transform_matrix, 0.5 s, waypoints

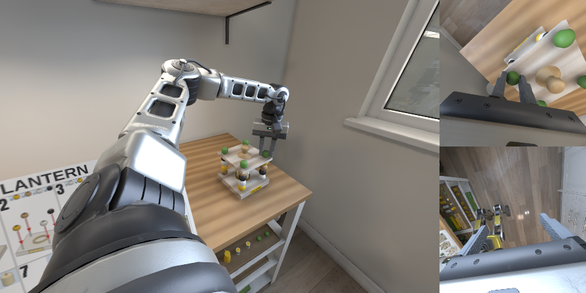R 305 -352 446, 0 0 -100, 0 -100 0, 110. L 472 442 153, 0 0 -100, -67 74 0, 26. Base. Head 62 30. Camera 83 80 466, 41 77 -50, 88 -47 0
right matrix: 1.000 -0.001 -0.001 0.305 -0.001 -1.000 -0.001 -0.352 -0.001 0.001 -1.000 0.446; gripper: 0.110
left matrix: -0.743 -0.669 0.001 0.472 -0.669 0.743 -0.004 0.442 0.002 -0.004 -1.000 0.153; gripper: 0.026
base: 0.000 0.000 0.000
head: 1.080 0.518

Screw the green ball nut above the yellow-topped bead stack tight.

right matrix: 1.000 -0.001 0.000 0.305 -0.001 -1.000 -0.001 -0.352 0.000 0.001 -1.000 0.446
left matrix: -0.742 -0.670 0.001 0.471 -0.670 0.742 -0.004 0.443 0.002 -0.004 -1.000 0.153; gripper: 0.037
base: -0.001 0.000 0.000
head: 1.078 0.519
